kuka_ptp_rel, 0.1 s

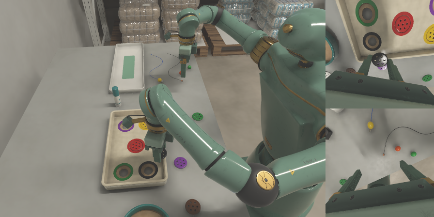R joints 133 69 -92 120 -119 128 -153, 466 -316 96, 0 0 -100, -34 -94 0, 110. L joints 112 17 -71 72 139 -140 84, 636 107 78, -1 1 -100, -41 -91 -1, 43. Torso joints 127. Camera 673 515 656, -9 -72 -69, -99 14 -2

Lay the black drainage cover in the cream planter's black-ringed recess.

R: PTP_REL {A1 0.04, A2 -0.02, A3 0.01, A4 0.00, A5 0.00, A6 0.05, A7 0.00}
L: PTP_REL {A1 -1.22, A2 -1.27, A3 1.69, A4 -3.90, A5 -2.88, A6 -0.21, A7 -3.19}
L: GRIP(32.1)
